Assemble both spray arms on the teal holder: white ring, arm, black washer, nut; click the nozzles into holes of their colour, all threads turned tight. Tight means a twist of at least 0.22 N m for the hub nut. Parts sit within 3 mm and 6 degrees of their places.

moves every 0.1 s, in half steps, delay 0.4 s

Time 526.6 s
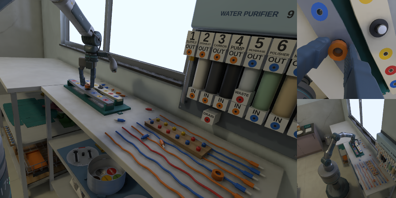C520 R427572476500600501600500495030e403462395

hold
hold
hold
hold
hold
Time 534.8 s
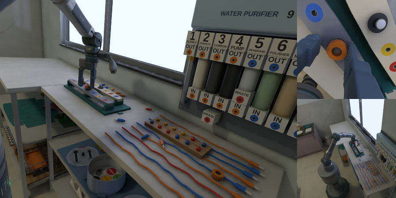C520 R428573475500600500600500495045e404462395

R491496512500398500500
R489496510502396501500
R486496509502394501500
R484498507500394500500
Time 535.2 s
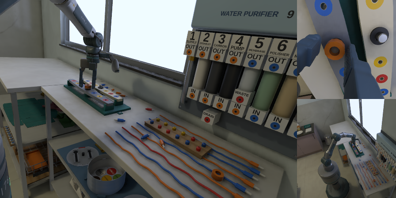C520 R428573477499600500594500533045e404463396

R483498504502394499500
R483498500502396499500
R483496497500396500500
R482496494500396500500
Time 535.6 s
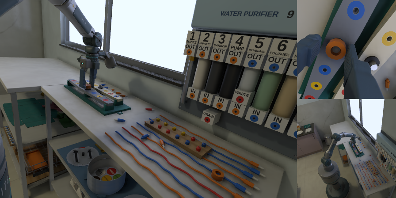C520 R425573480499600500537500593045e403465398

R484496491500396500500
R486496488500394500500
R488496485500394500500
R490498482499396501500
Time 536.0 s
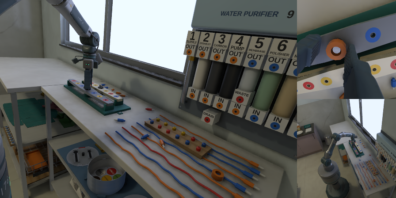C520 R422573480500600500463500593045e401464398

R492496481498396501500
R495496480500394500500
R499496480500394500500
R503496480500396500500
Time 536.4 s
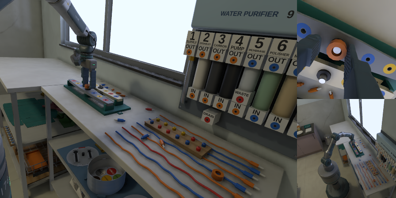C520 R419573478500600500409499542045e400462396

R505498483500396500500
R508498484500396500500
R511498485498394499500
R513496488498394499500
